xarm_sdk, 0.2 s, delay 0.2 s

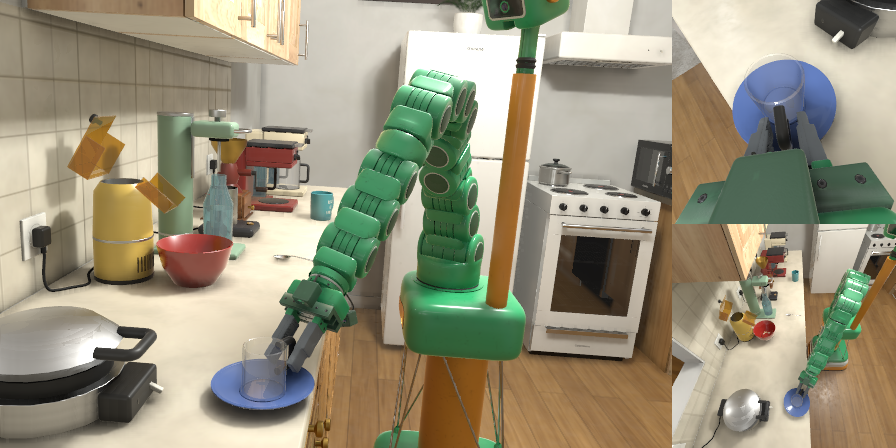R 397 703 41, 39 66 -65, 87 -50 1, 32. Camera 295 1502 430, 4 -98 -22, -100 -6 6
arm.set_servo_cartesian([396.7, 703.2, 40.8, 179.3, -49.8, 60.6])
arm.set_gripper_position(292)

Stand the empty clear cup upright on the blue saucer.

arm.set_servo_cartesian([395.7, 700.4, 42.2, 179.9, -49.3, 60.1])
arm.set_gripper_position(382)
